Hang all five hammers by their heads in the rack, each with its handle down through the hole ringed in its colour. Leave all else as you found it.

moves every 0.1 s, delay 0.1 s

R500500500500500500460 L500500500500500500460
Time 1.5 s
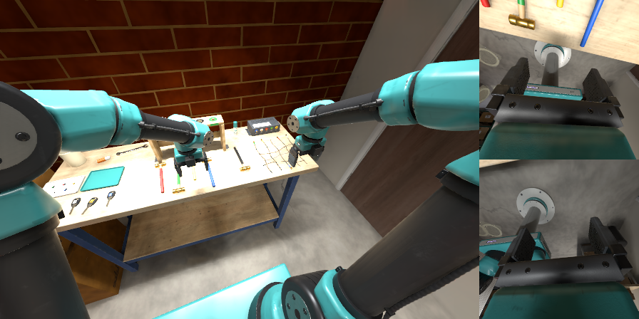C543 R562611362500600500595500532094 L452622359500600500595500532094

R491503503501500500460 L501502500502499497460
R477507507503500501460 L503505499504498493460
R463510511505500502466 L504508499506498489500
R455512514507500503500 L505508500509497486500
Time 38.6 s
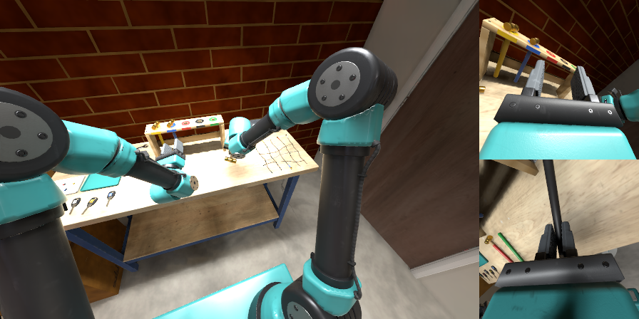C543 R489630399482590539595526484013 L432600377490474596591459498048

R486488493494515508500 L510502494502500497500
R486488493493515508500 L519504487504499493500
R486487493493515508500 L528506481505498490500
R486487492494515508500 L534506477507498489500
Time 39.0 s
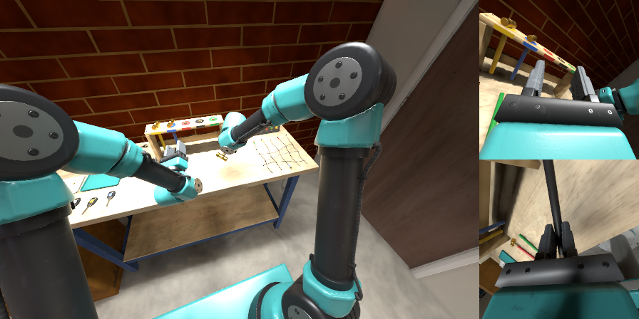C543 R483625396480591535585534460013 L436601374488472595589454498048

R487488493494515508500 L537507474508498488500
R486488493494515508500 L537507476508497488500
R486487493494515509500 L532502486507497489500
R486487493494515509500 L523497499506498491500
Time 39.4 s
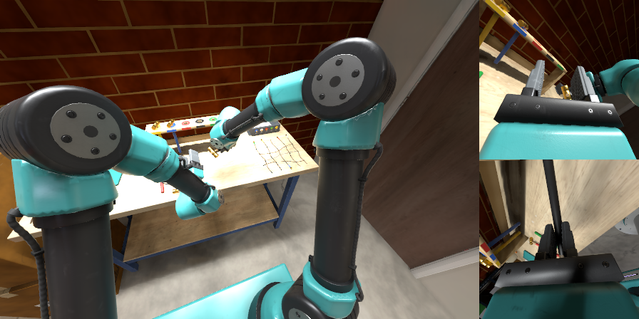C543 R477620392477592532569539439013 L451604363479465592580440495048

R487487493494515508500 L509493511504499494500
R486487493494515508500 L499493518
R486487493494515508500 L496494513
R487488493494514508500
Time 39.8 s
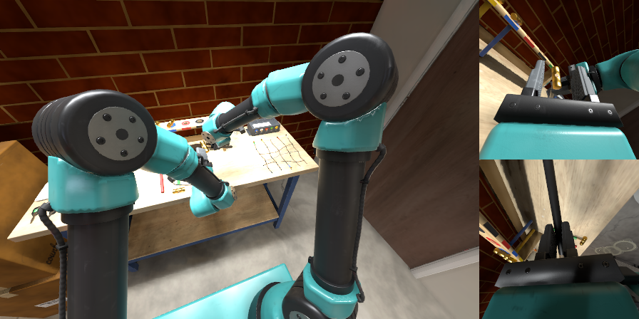C543 R472615390473591530550540423013 L456602366474462589574433493048

R488489494495513507500
R490491496496510506500
R494495497498506503500
hold
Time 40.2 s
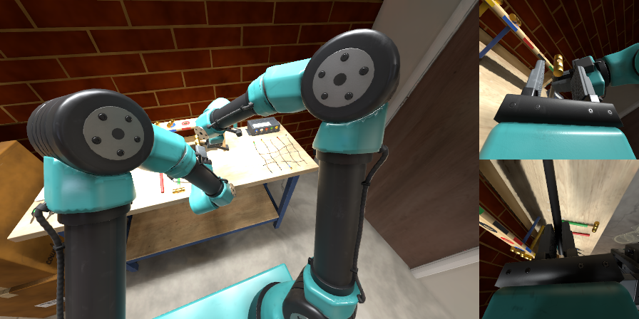C543 R467610387469591529529538412013 L456601368474462589574433493048

hold
hold
L498495509
L495491518
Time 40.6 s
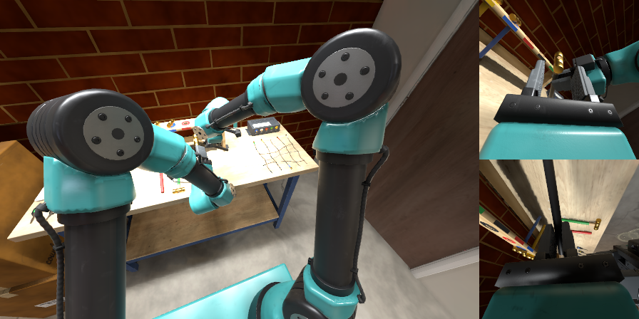C543 R466609387469590529525537411013 L456601368474462589574433493048

L494490520
L496492516
L497496509
L499499503500500501500
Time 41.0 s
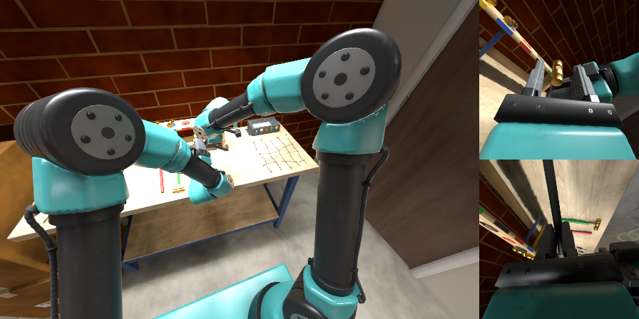C543 R466609387469590529525537411013 L454597375474462589574433493048

R500499500500500501500
L500500499500500500500
hold
R500500500 L500500500500500500460
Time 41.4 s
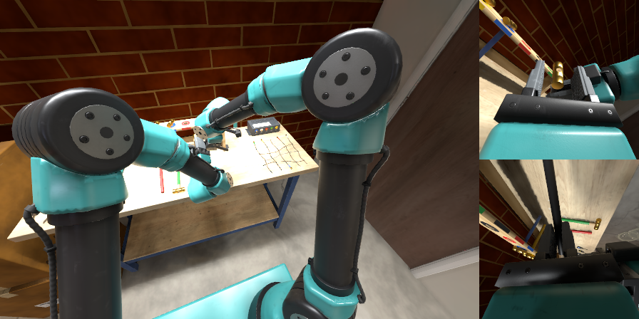C543 R466609387468590529525538411013 L453597376475462589575434493048

L500500500500500500460
L500500500500500500460
hold
hold
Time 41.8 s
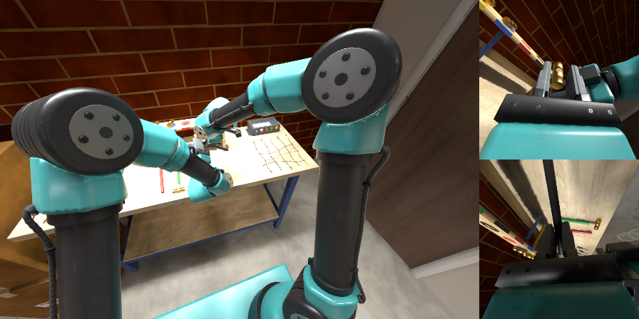C543 R466609387468590529525538411013 L453597376475462589575434493023

hold
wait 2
R500500500500500500535
hold
hold
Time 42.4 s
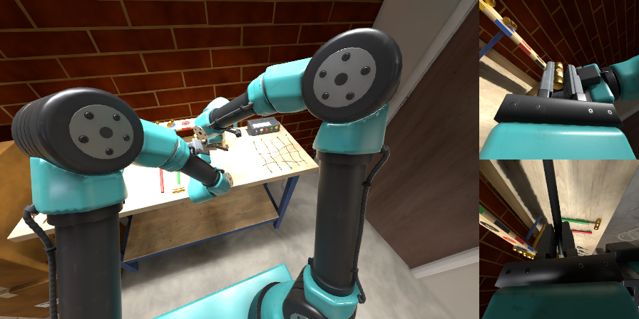C543 R466609387468590529525538411016 L453597376475462589575434493019

hold
hold
hold
R504495499
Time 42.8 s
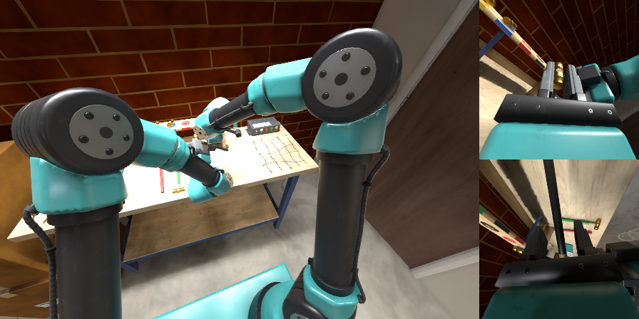C543 R466609387468590529525538411048 L453597376475462589575434493019

R512486497
R519480499502497498500
R523481503504492495500
R523485506506488493500
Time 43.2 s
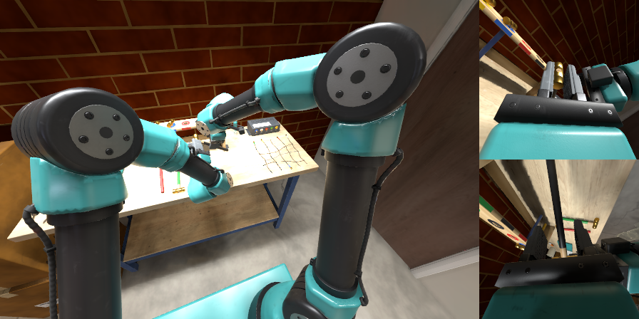C543 R470604386469590530527538412048 L453597376475462589575434493019

R521489509508485492500
R518493510509485492500 L500495504499501502500
R518494510508485492500 L500486510497503506500
R517494510508485492500 L500477516496505511500
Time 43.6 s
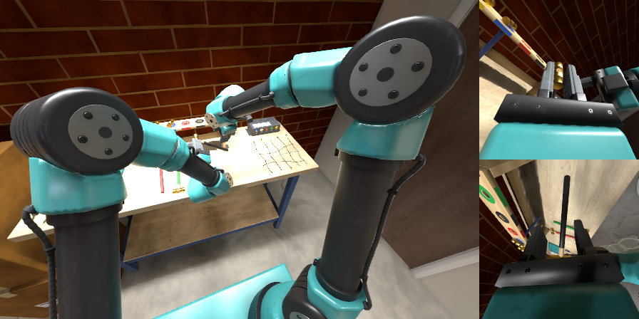C543 R479599390472590534548543424048 L453597377476462589575435493019

R518494511508485491500 L500471521494507514500
R518494510508486491500 L500469524493507515500
R517493510509486492500 L500467524493507516500
R517494510509485492500 L500467524493508516500
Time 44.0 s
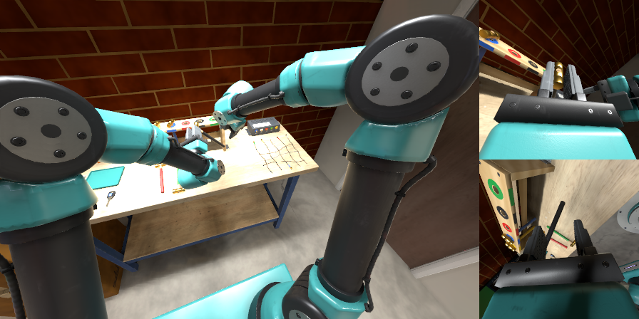C543 R487597394475589538569544443048 L453585385490467594586449491019

R517494510508485492500 L500467523492508516500
R517493511508485492500 L499468523492508516500
R518493511508486492500 L500467523493508515500
R517493510508486492500 L500468524493508515500
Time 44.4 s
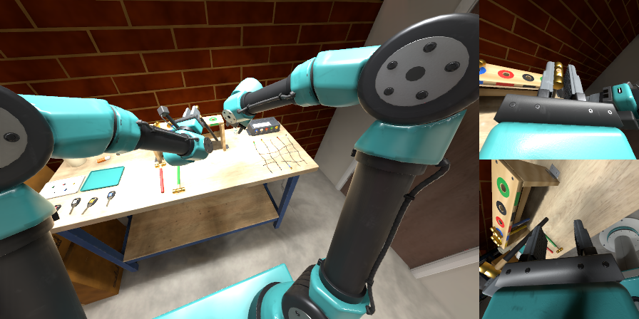C543 R495594399476587544585541466048 L454571396508477597594470485019

R517494510508485492500 L500467524493507516500
R517494510509485492500 L497468526493507516500
R518493510509485492500 L495469531493507515500
R518493510508485491500 L491475539494506512500
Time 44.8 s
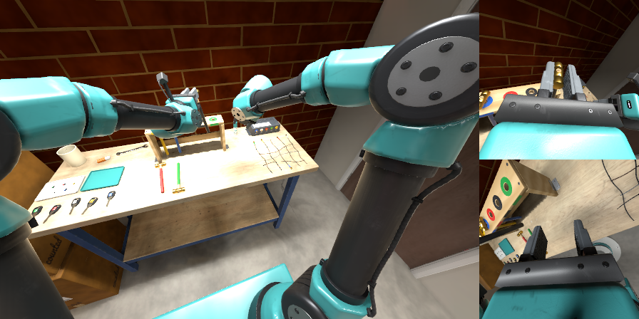C543 R502591403476584549594533491048 L453558406522491597597490477019

R517493511508485491500 L487485545497503507500
R517494511508485492500 L485493545499501503500
R516493510508486492500 L488497537
R517493510509486492500 L491498525
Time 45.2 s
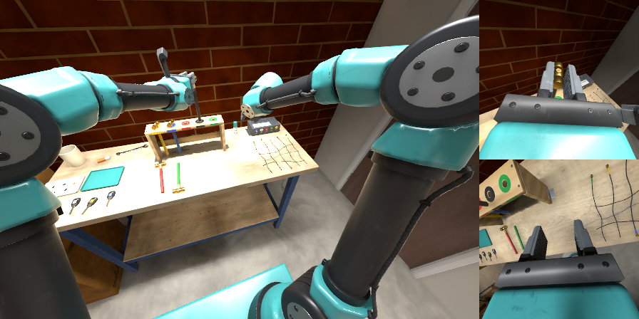C543 R509588407474580554597520516048 L449551424529500596596500471019

R517493510509485492500 L496500511
R516493509507486493500
R513494507506488494500 L499500501
R509496505505492495500
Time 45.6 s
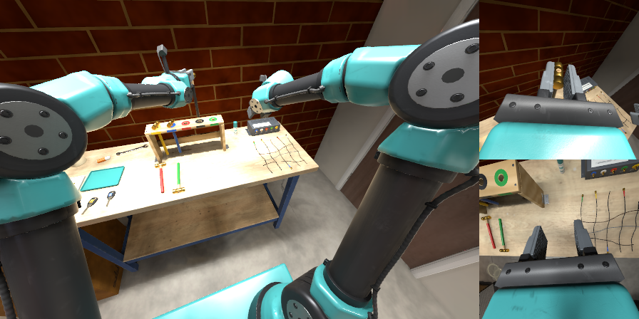C543 R517585412471577557592506539048 L446551431528500596596500472019

hold
hold
hold
L501505499
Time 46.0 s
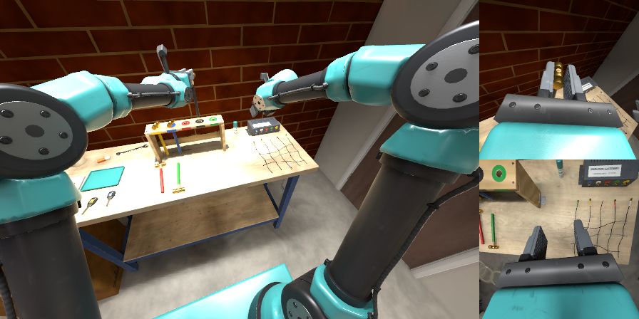C543 R519584413470575559589500545048 L446550431528500596596500472019

L501510498
L501512498
L500513499
L500513500
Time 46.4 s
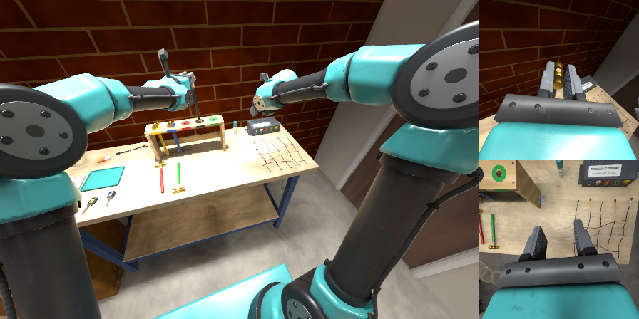C543 R519584413470575559589500545048 L447554430528500596596500472019

L500511500
L500506500
L500502500
hold
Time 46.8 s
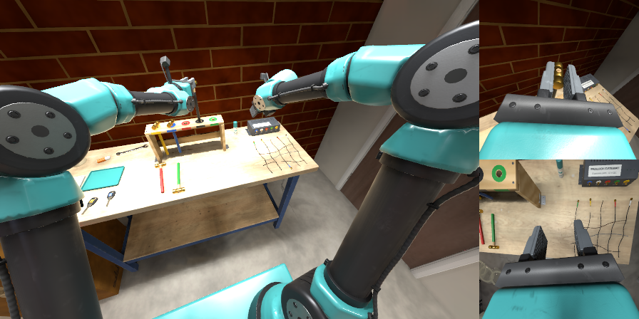C543 R519584413470575559589500545048 L447559430528500596596500472019

hold
L500510500500498500500
L501522500500497500500
L501533500500495500500
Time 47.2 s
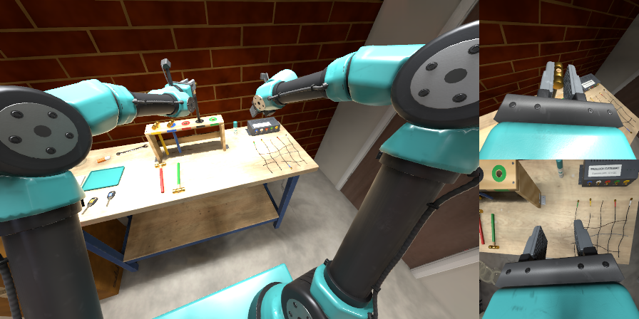C543 R519584413471575559589500545048 L447562430527500596596500473019

L500538500500493500500
L501542501500493500500
L501542501500493500500
L500542500500493500500
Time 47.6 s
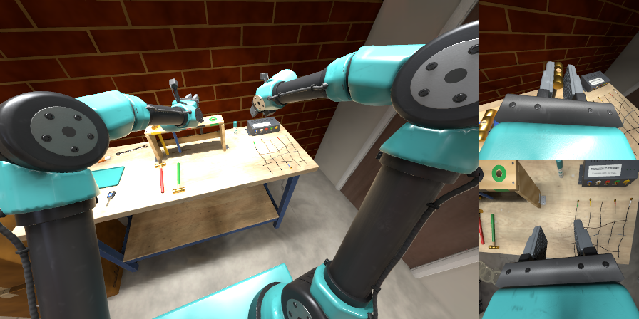C543 R519584413471575559589500545048 L447578430518500598598500482019

L500541500500494500500
L501537501500495500500
L501531501500497500500
L500524500500498500500
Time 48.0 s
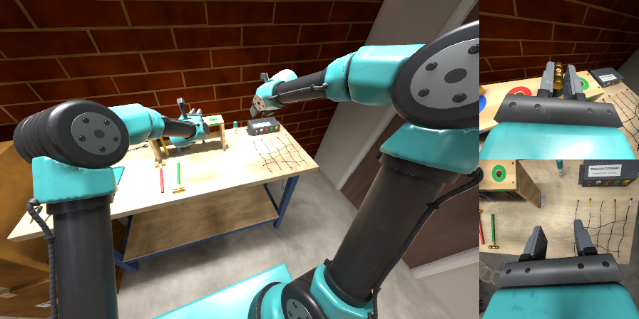C543 R519584413471575559589500545048 L447594430510500600600500490019

L500517500
L501508500
hold
L500500500
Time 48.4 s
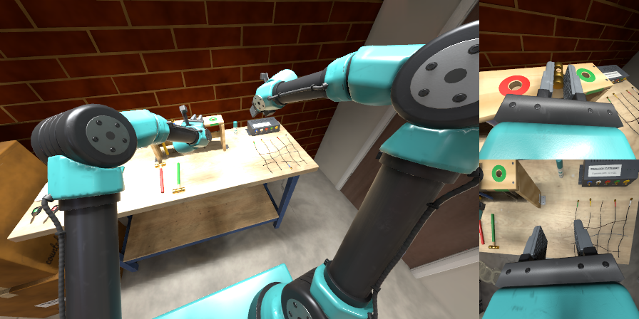C543 R519584413471575559589500545048 L447601430508500600600500492019

hold
L500500500500500500515
hold
hold
hold
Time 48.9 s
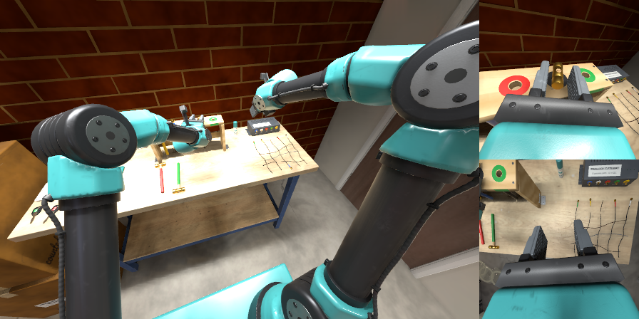C543 R519584413471575559589500545048 L447601430508500600600500492034

L500500499
L499499493
L498497485
L498495482
L499495483
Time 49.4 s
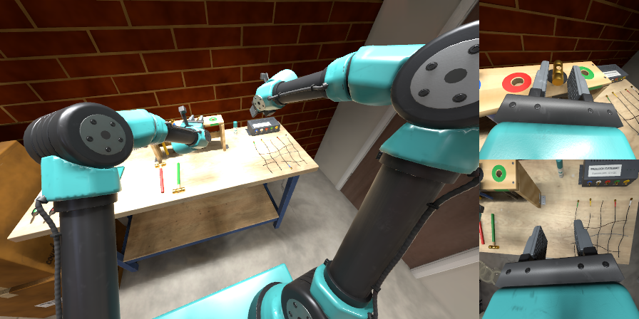C543 R519584413470575559589500545048 L447601427508500600600500492034

L500497489
hold
hold
hold
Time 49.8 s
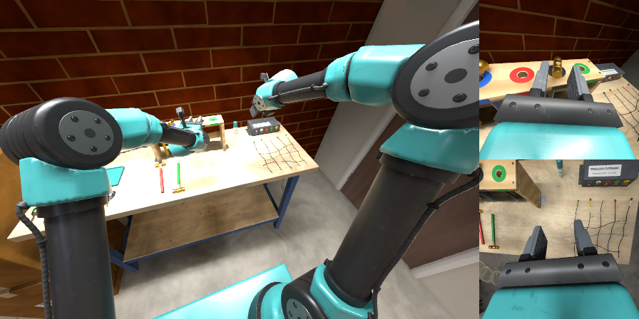C543 R519584413470575559589500545048 L446599422508500600600500492034

R488509494498498505500 L498498488500500500514
R475517486496497510500 L497497475498501499500
R465522480495496513500 L495505469492502498500
R461525476495497515500 L494518471486503498500
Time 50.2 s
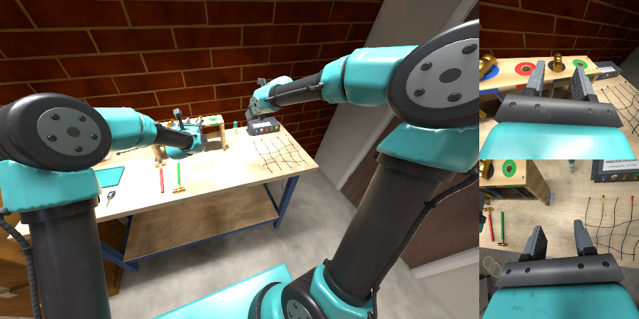C543 R512589409462574555587510547048 L446599415509503600600499491048

R458525474495499516500 L492527478483504497500
R458524473495501515500 L493531486482505496500
R457523475496503515500 L493534490481505496500
R458519476496506515500 L493533489481505497500
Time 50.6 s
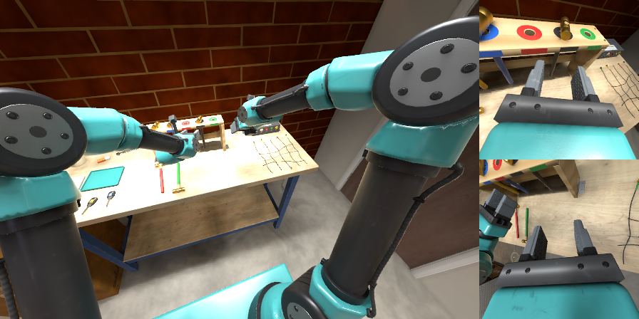C543 R494600398445567550582533546048 L443611407516527595599491486048

R462512481496508516500 L492533486481505498500
R465506485498509517500 L491533482481504498500
R467501487499508517500 L490531478481503499500
R469498487498506517500 L489530476481503499500
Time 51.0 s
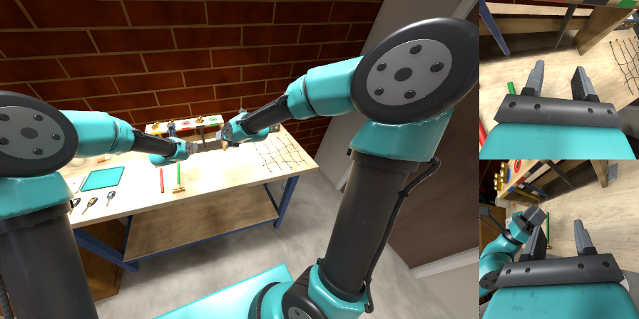C543 R478604391437555555577554534048 L439625400523551583597483484048

R471495486497504518500 L490529474481502499500
R471494484497502519500 L489529472480502499500
R472493482496501518500 L483527470481500498500
R472492481496499518500 L476527469481497497500
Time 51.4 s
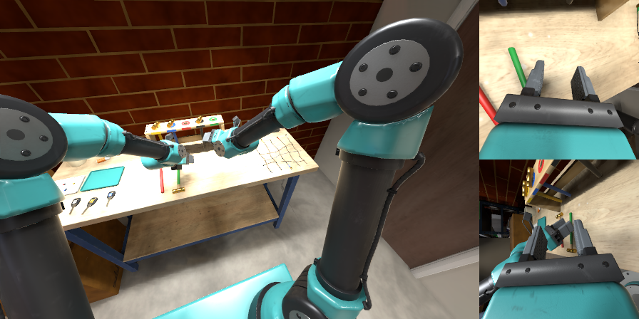C543 R465603384428539557561574527048 L434637388526572564596477487048

R474491480496498518500 L471521473483495498500
R475493479495496516500 L469515479484493499500
R480494481496496513500 L469509487487491501500
R485495485497496510500 L471504495490491504500
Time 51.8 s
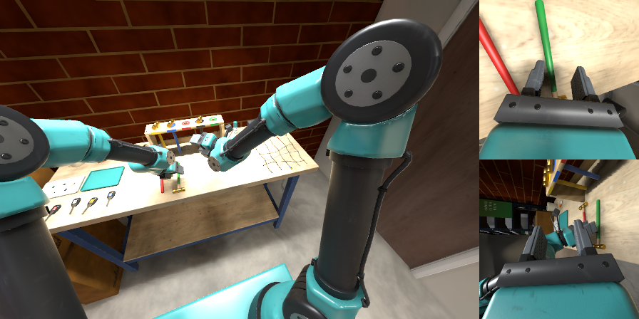C543 R454599376418524552540588523048 L422646377523585547596473501048

R489495487498496508500 L473500498492491506500
R493497492499498505500 L472498501494490507500
L473495504496489508500
L474493506498488510500
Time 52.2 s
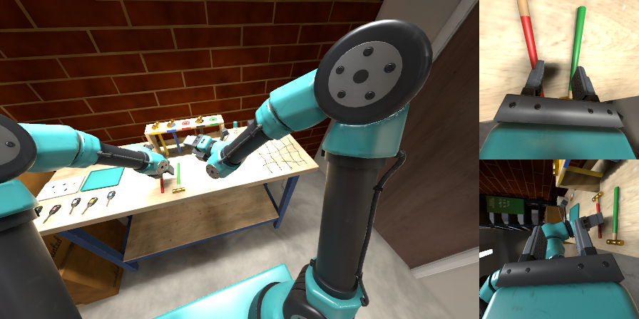C543 R450597371414517548531593522048 L410646377509591539597483517048

L477490509502488511500
R500500500 L480488511505489511500
L484487511507490509500
L489487511507492508500
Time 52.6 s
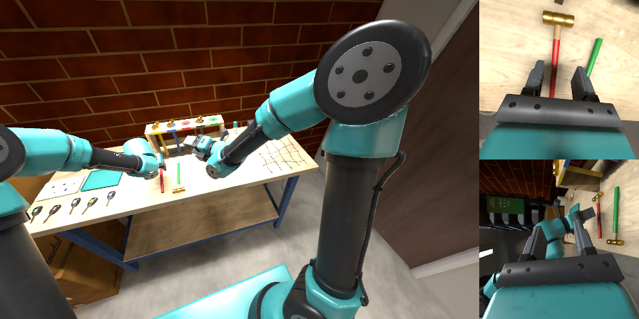C543 R450597371414517548531593522048 L400641381488590542594497534048

L494492507505496505500
L498497503
hold
hold
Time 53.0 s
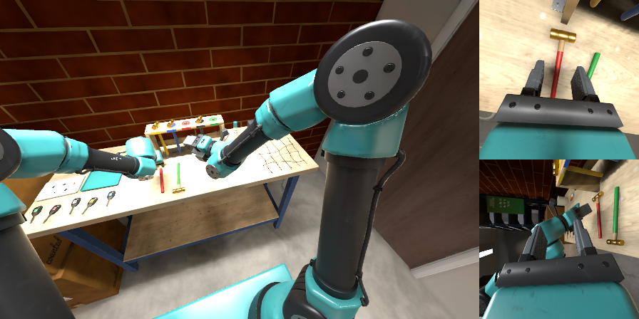C543 R450597371414517548531593522048 L398639383481587546592500539048

L499510504
L498521509
L498528512500501500500
L498528511
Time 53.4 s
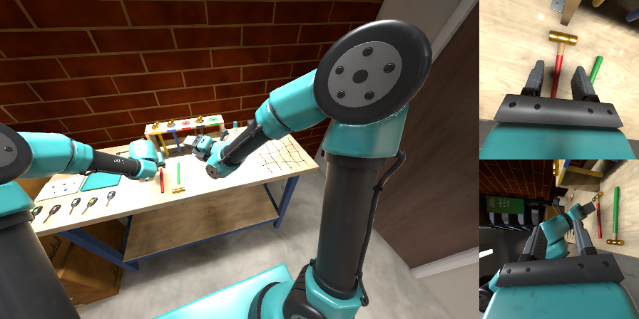C543 R450597371414517548531593522048 L398643385481587546592500538048

L497525508
L498518505
L499509502
L500503501
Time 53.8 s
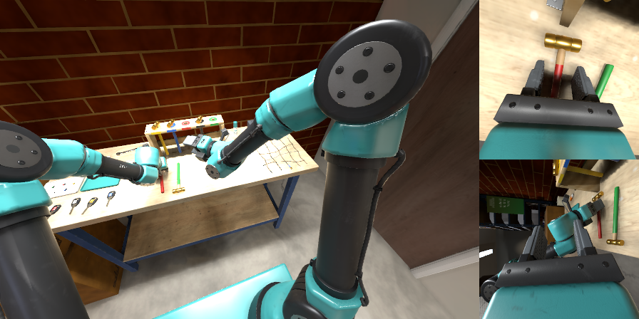C543 R450597371414517548531593522048 L397654389481587546593500538048

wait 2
L500499500500500500460
L500499500500500500460
L500500500500500500460
hold
